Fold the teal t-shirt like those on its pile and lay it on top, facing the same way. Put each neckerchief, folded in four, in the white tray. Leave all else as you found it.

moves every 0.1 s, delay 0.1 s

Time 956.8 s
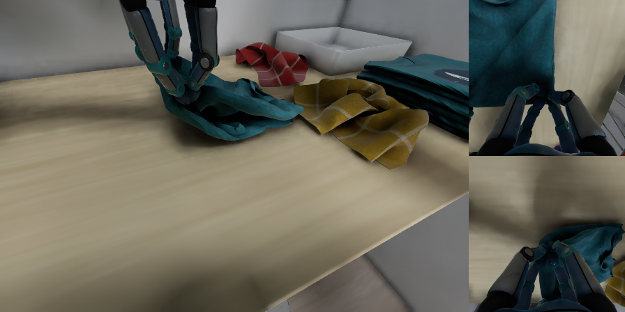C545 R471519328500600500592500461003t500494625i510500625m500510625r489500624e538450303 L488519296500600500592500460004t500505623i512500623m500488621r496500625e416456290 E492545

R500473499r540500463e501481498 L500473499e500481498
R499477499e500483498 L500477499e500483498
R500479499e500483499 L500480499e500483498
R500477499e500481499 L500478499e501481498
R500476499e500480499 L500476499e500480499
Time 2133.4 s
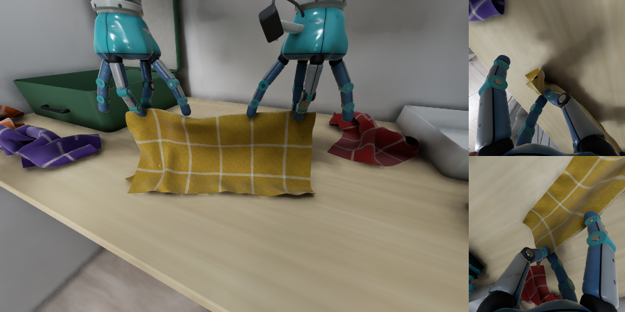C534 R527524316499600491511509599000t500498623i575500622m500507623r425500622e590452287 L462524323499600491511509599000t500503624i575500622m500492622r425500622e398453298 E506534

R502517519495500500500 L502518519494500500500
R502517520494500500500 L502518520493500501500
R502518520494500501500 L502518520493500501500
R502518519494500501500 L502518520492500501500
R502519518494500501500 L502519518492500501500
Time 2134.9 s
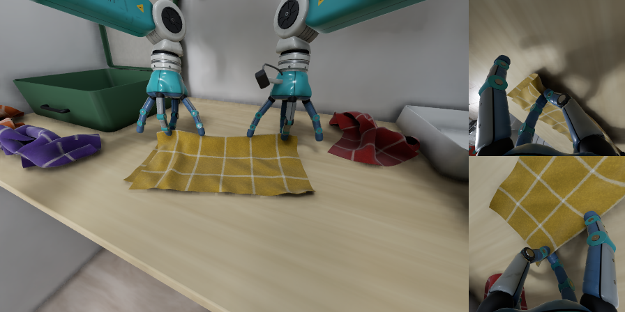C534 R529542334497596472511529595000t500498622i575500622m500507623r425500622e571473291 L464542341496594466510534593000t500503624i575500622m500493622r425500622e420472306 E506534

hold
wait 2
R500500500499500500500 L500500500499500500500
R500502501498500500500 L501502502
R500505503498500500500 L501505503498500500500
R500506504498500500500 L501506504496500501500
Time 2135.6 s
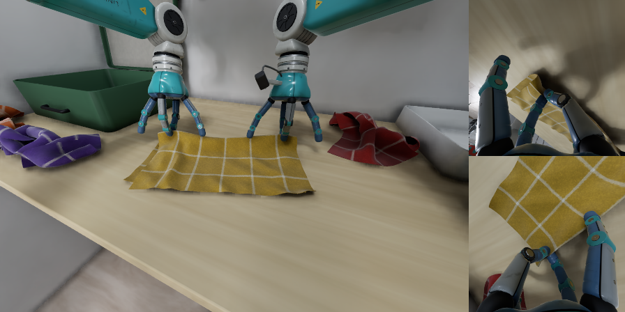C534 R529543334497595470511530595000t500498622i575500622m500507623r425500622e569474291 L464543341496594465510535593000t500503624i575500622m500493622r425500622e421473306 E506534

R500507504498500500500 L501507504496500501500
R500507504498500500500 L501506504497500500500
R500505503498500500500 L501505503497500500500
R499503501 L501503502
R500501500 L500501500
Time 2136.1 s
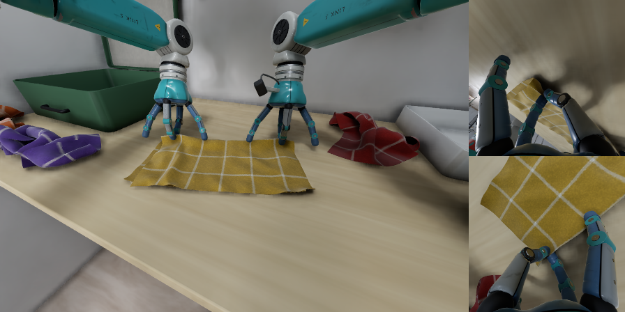C534 R529547337496594466511534593000t500498622i575500622m500507623r425500622e559479290 L465547344496591458510542590000t500503624i575500622m500493622r425500622e430478306 E506534

hold
L499499499500500500500
hold
hold
hold
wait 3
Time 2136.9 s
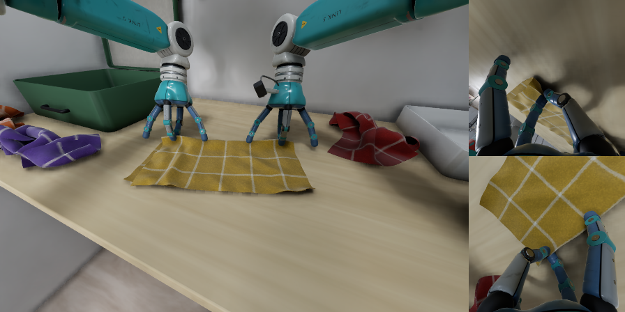C534 R529548337496594466511534593000t500498622i575500622m500507623r425500622e558480290 L464548344495591458510542590000t500503624i575500622m500493622r425500622e431479306 E506534

R500498499499500500500
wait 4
L500498499
hold
hold
hold
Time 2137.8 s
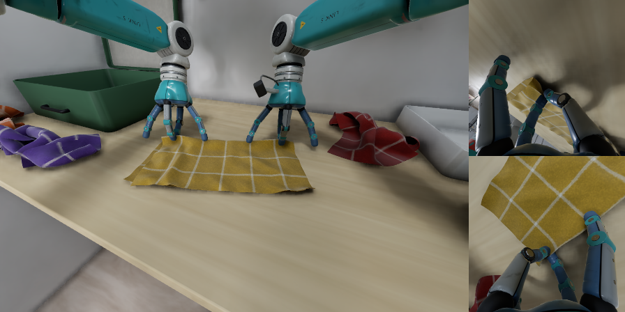C534 R529548337496594465511535593000t500498622i575500622m500508623r425500622e556481289 L465548344495591458510542590000t500503624i575500622m500493622r425500622e431479306 E506534

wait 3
R500498499501500500500t500525479r499500500 L500498500t500470475m500535468r499500500
R500498500t500516487i505500497m500472477r494500497 L500498501t500480483i506500497m500526479r494500497
R501498501501500500500t500496497i512500494m500494493r486500492 L501498501501500500500t500503496i513500493m500505494r488500494
R500498501502500500500t500482501i516500491m500512500r486500491 L500498501502500500500t500517500i515500491m500488501r484500491
R500497502t500480501i513500491m500515500r489500493 L500498502502500500500t500518499i513500491m500484502
R500497502502500500500t500483502m500516502r490500492 L500497503502500500500t500516500i510500493m500483503r490500493
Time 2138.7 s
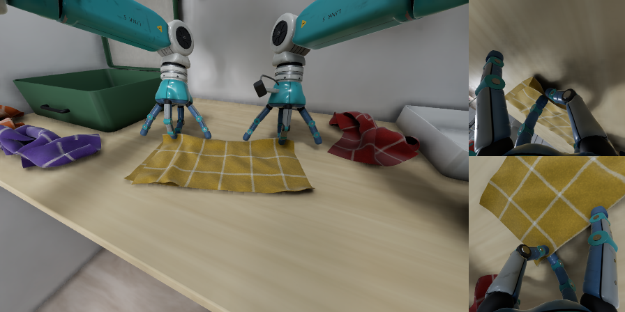C534 R529548338496594467511533594002t500492621i587500616m500508621r414500616e558480290 L465547345495591460510541591002t500508623i586500617m500493620r414500617e432478306 E506534

R500498502t500494501m500508501 L500497502502500500500t500506500i507500494m500492502r494500495
R501498502502500500500 L500498501502500500500
R500498501i504500497 L500498501t500499500
Rt500501500 Lt500499500
Lr499500499
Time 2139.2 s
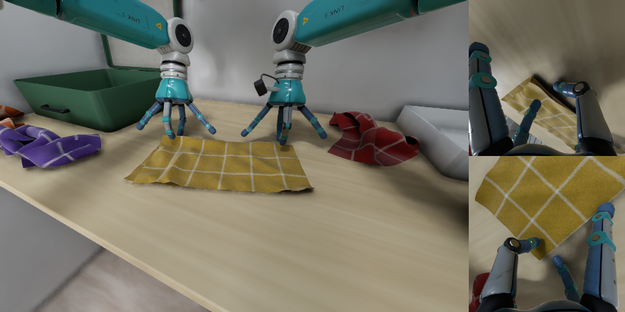C534 R529547339496595470511530595031t500478623i590500614m500522623r404500609e558479290 L465547346495593462510538592031t500522623i596500609m500478624r405500609e431478306 E506534

R500498499501500500500i503500497
Ri503500497
Ri503500497 L500498500501500500500
hold
hold
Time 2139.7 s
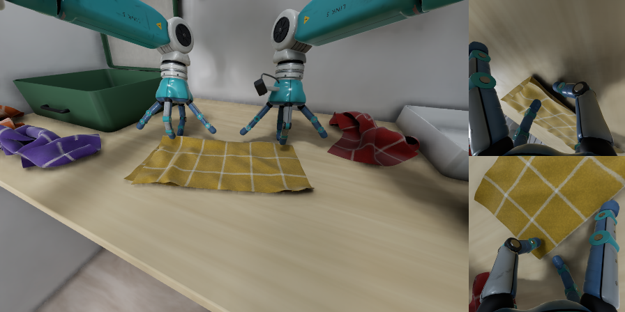C534 R529547339496596471511529595030t500478623i593500612m500522623r404500608e560479290 L465547346495593463510538592030t500522623i596500608m500478624r405500610e431478306 E506534

R500491500501500499500t500496500m500504500 L500491499502500499500t500504500m500497500
R499482500503501499500t500495500m500505500 L499483500504500499500t500505500m500496500
R499475499505502499500 L498475501507500499500
R499473499506503499500t500497500m500504500 L498472500509500499500t500503500m500497500
R497477499506508498500t500492500m500509500 L496474500509500499500t500503500m500497500
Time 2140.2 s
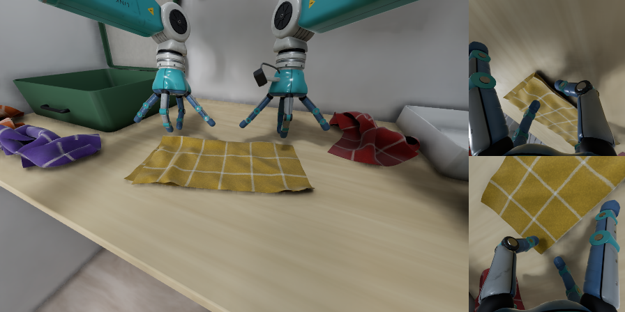C534 R529541340497597475512525596039t500474623i593500611m500526623r404500608e565473291 L464541347497595469511531594038t500526623i596500608m500475624r405500610e425472306 E506534

R495484498505513498500t500492500 L494478498507500499500t500502500
R494489496504516498500 L492481496506500499500
R492490494504516498500 L491483494505500500500
R490490492504516498500 L490485492505500500500
R489491491504516498500 L489486491505500499500
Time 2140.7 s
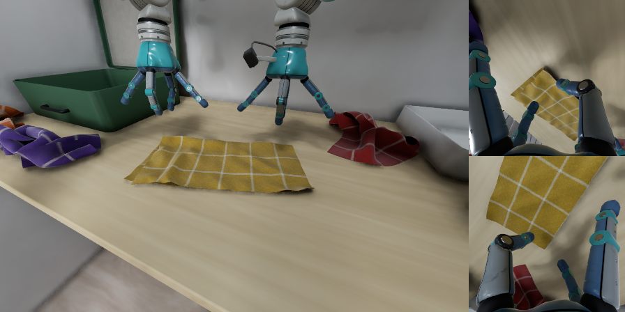C534 R526533339497599485535515592056t500465623i593500611m500534623r404500608e572465291 L461530346498598482511518598043t500529623i596500608m500472624r405500610e413462304 E506534

R489493490504516498500 L488487490505500499500
R488494489504516498500 L488488489506500499500
R487494489504516498500 L488489488506500500500
R487495489504517498500 L487489488505500500500
R486496490505516498500 L487490489505500499500
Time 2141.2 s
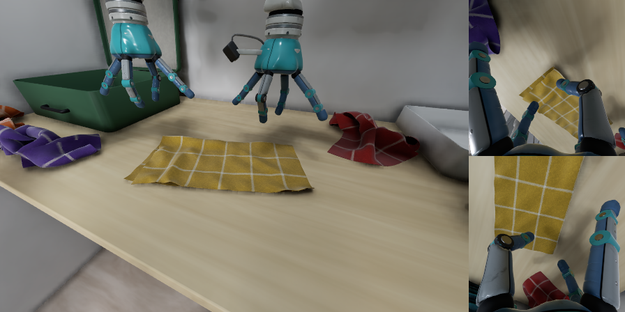C534 R519530334498600493562507578056t500465623i593500611m500535623r404500608e574459291 L455524341499600493511507599043t500529623i596500608m500472624r405500610e400456299 E506534

R487497490504516498500t500499500m500501500 L489490489505500499500
R487498491502516499500e491491499 L489490489503500500500
R488499492501517499500 L490490490501500500500
R487500492501517500500 L489490490
R487501491500516500500 L489490490500500500500
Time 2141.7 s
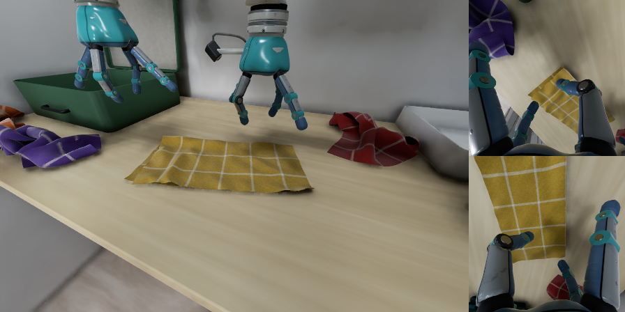C534 R512529329500600500584500555058t500464623i593500611m500535623r404500608e570454290 L448519336500600500511500599043t500529623i596500608m500472624r405500610e391452294 E506534

R487501492500517500500 L490489489
R487502492500517500500 L490490489
R486503492500517500500 L489491489
R486504492500516500500 L490491489
R486505492500516500500 L490491489
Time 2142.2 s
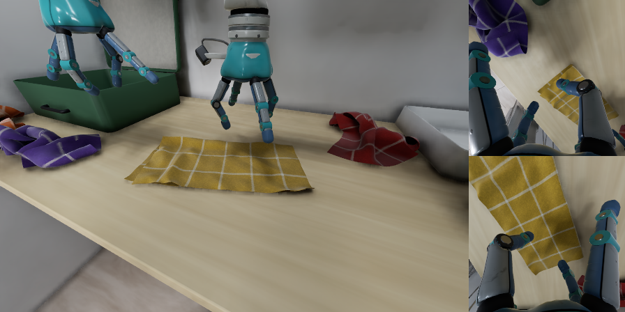C534 R505531325500600500597500525058t500464623i593500611m500536623r404500608e564454290 L442514331500600500511500599043t500529623i596500608m500472624r405500610e384449288 E506534

R486505492500517500500 L490492489
R486506492500515500500 L491494489
R487506493500513500500 L492494490
R491504495500511500500 L493495492
R494503496500508500500 L495496494
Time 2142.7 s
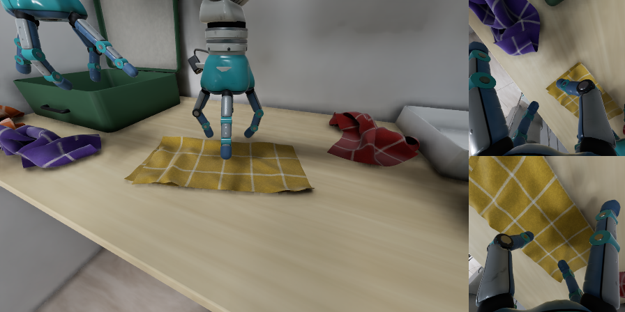C534 R498535322500600499600500496058t500464623i593500611m500536623r404500608e558456290 L437511325500600500511500599043t500529623i596500608m500472624r405500610e379447283 E506534

R497501497
hold
L500499499
hold
R499499500t500501500m500499500
R499501500
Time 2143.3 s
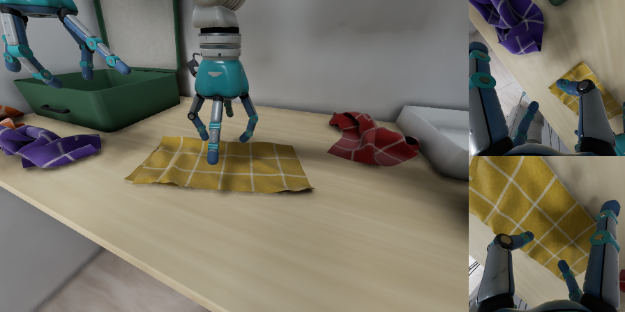C534 R496536321500600499599500489058t500464623i593500611m500536623r404500608e556456290 L436510324500600500511500599043t500529623i596500608m500472624r405500610e378447282 E506534

R499504501
R499507502501499500500
R499510503
R499512503500499500500
R499513502500498500500
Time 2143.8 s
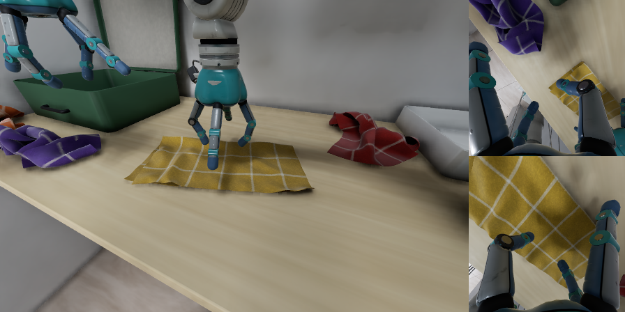C534 R495539322500600500600500490056t500465623i593500611m500535623r404500608e555459290 L436510324500600500511500599043t500529623i596500608m500472624r405500610e378447282 E506534

R499514501
R500514500500499500500
R500513500
R500511499
R500508499
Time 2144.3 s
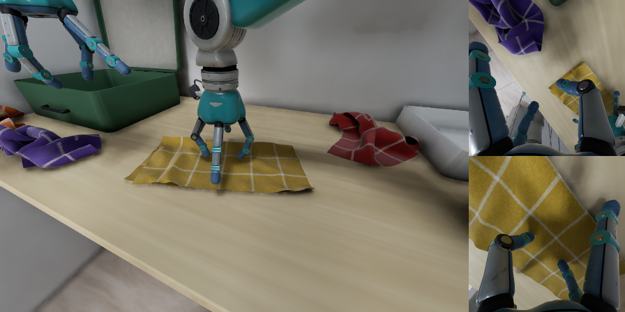C534 R495548323500600499600500493056t500465623i593500611m500535623r404500608e553465290 L436510324500600500511500599043t500529623i596500608m500472624r405500610e378447282 E506534

R500506499
hold
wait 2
Rt500505500m500496501
hold
Rt500505500m500495500
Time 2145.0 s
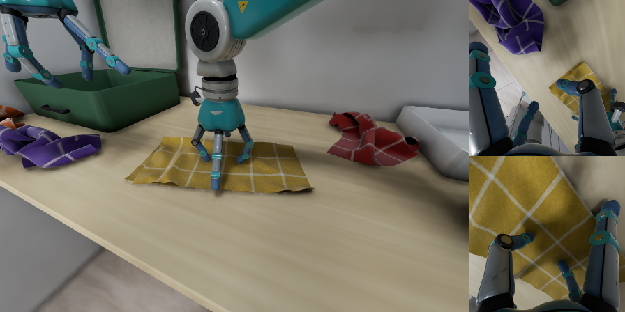C534 R495550323500600500600500493055t500466623i593500611m500535623r404500608e552467290 L436510324500600500511500599043t500529623i596500608m500472624r405500610e378447282 E506534

R500502499t500505500m500495500
Rt500505500m500495500
Rt500505500m500495500
Rt500505500m500495500
Rt500505500
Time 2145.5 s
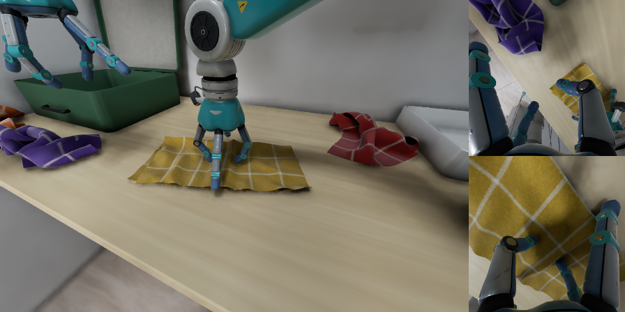C534 R495550323500600500600500493043t500474623i593500611m500530623r404500608e552467290 L436510324500600500511500599043t500529623i596500608m500472624r405500610e378447282 E506534

Rt500505500m500496500
Rt500505500m500496500
Rt500505500m500496500
Rt500505500m500496500
Rt500504500m500496500
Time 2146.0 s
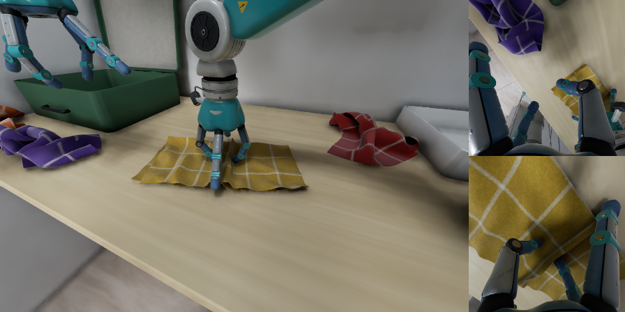C534 R495550323500600500600500493030t500481623i594500611m500525623r404500608e552467290 L436510324500600500511500599043t500529623i596500608m500472624r405500610e378447282 E506534

Rt500504500
Rt500504501m500496501
Rt500504501
Rt500504500m500496500
Rt500505500m500495500
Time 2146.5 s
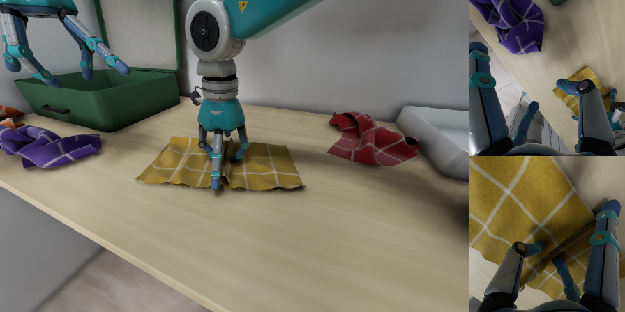C534 R495550323500600500600500493019t500488623i594500611m500520623r404500608e552467290 L436510324500600500511500599043t500529623i596500608m500472624r405500610e378447282 E506534

Rt500505500m500495500
Rt500505500m500495500
Rt500505500m500495500
Rt500505500m500499500
Rt500506500
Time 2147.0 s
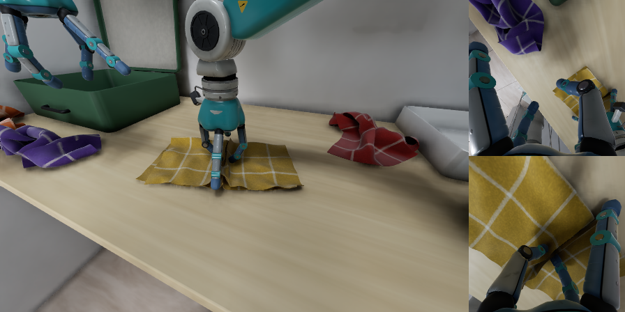C534 R495550323500600500600500492009t500494623i594500611m500516623r404500608e552467290 L436510324500600500511500599043t500529623i596500608m500472624r405500610e378447282 E506534

Rt500506497i502500498m500490496
Rt500516488i499500500m500474485r502500502
Rt500523479i497500502m500463472r504500504
Rt500524478i496500503m500463469r505500504
Rt500524479i496500503m500464471r505500504
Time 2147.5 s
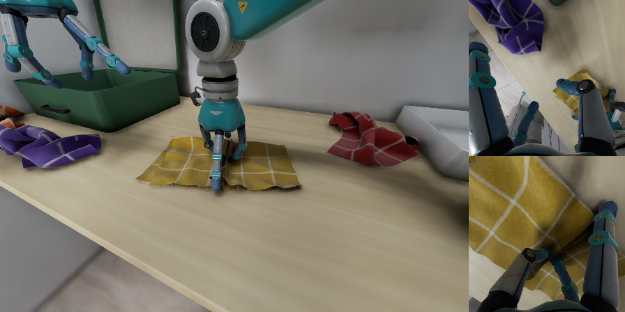C534 R495550323500600500600500492000t500500622i591500613m500513622r405500610e552467290 L436510324500600500511500599043t500529623i596500608m500472624r405500610e377447282 E506534

Ri498500502r505500504
Ri499500501r505500504
Rr506500504
Ri499500500r506500504
Rr505500503
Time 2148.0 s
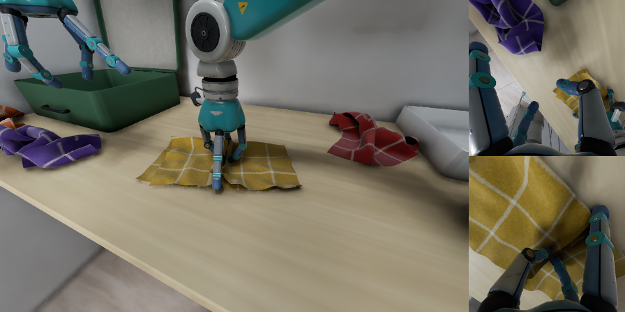C534 R495550323500600500600500492000t500500622i586500617m500513622r413500616e552467290 L436510324500600500511500599043t500529623i596500608m500472624r405500610e378447282 E506534

Rr505500503
hold
Rr504500502
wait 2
Rr502500501
Rr502500501
Rr502500501
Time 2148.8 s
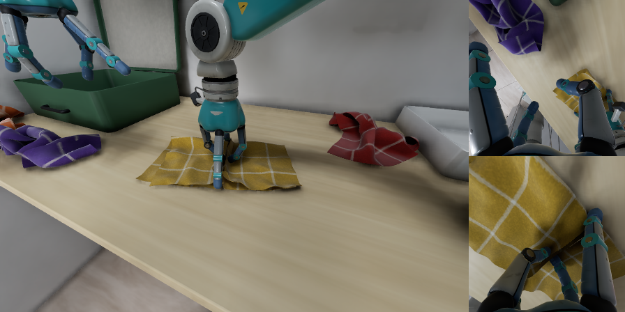C534 R495550323500600500600500492000t500500622i581500620m500513622r422500621e552467290 L436510324500600500511500599043t500529623i596500608m500472624r405500610e378447282 E506534

hold
hold
Rr501500500
hold
Rr501500500
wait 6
R500498499
R500496499
R500492499
R500488499
R500486499
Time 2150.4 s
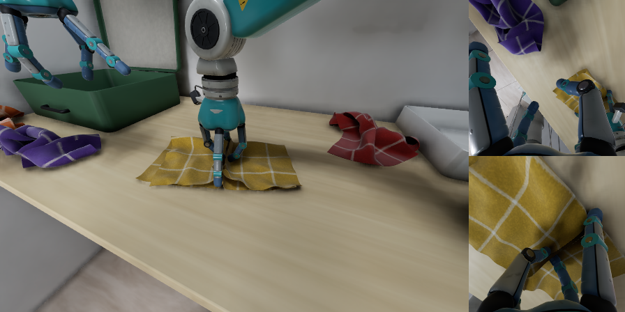C534 R495549323500600499600500493000t500499622i581500620m500513622r424500622e553466290 L436510324500600500511500599043t500529623i596500608m500472624r405500610e378447282 E506534

R500486499
R499486499
R500486499
R500485499
R500485499
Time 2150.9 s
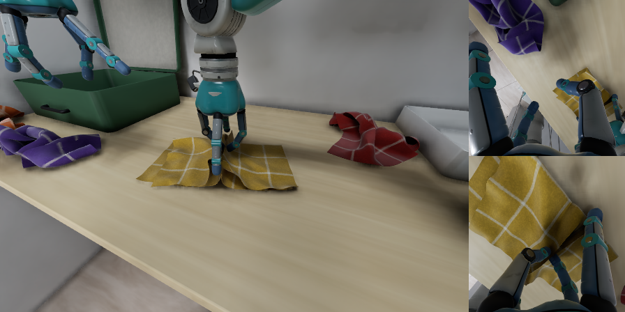C534 R495542323500600499600500493000t500499622i581500620m500513622r424500622e554461290 L436510324500600500511500599043t500529623i596500608m500472624r405500610e378447282 E506534

R500487499
R500489499
R500491499
R500492500
hold
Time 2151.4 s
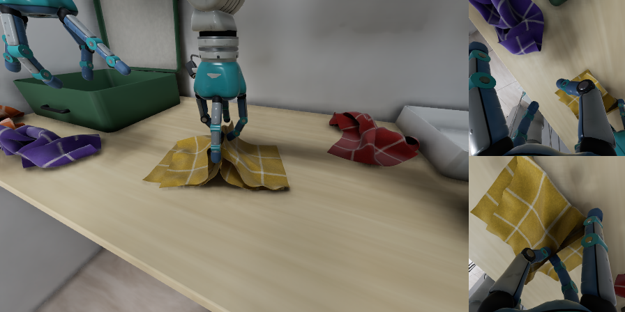C534 R495536323500600499600500493000t500499622i581500620m500513622r424500622e555458290 L436510324500600500511500599043t500529623i596500608m500472624r405500610e378447282 E506534

hold
hold
hold
hold
hold
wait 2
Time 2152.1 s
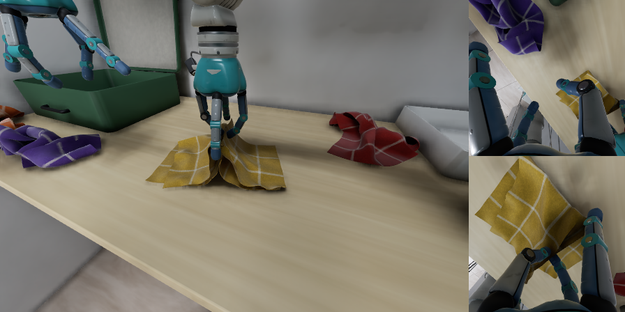C534 R495535323500600499600500493000t500499622i581500620m500513622r424500622e555457290 L436510324500600500511500599043t500529623i596500608m500472624r405500610e378447282 E506534

hold
R500493499
R500487499
R500481499
R500477499
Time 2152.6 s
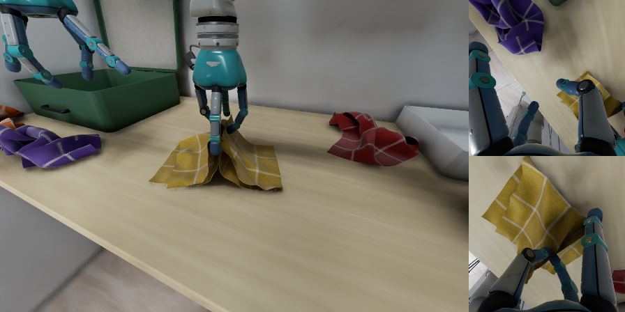C534 R495532323500600499600500493000t500499622i581500620m500513622r424500622e555456290 L436510324500600500511500599043t500529623i596500608m500472624r405500610e378447282 E506534

R500473500
R501472500
R501472501
R502474501e501484496
R504474503500502500500
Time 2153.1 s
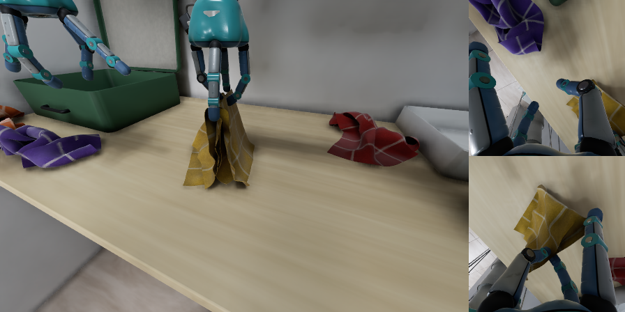C534 R495518323500600499600500493000t500499622i581500620m500513622r424500622e557449289 L436510324500600500511500599043t500529623i596500608m500472624r405500610e378447282 E506534

R507474506500504500500
R511475509500505500500
R514477512500506500500
R516480514500506500500
R518484514500506500500
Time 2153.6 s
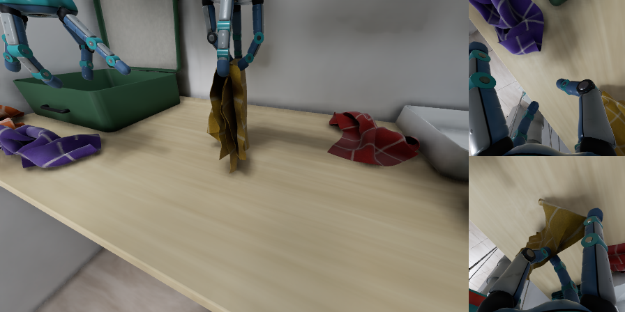C534 R501505329500600500599500484000t500499622i581500620m500513622r424500622e559442287 L436510324500600500511500599043t500529623i596500608m500472624r405500610e378446282 E506534

R519489514500506500500
R519493513500507500500
R521494514500507500500
R522495514500507500500
R521496513500506500500
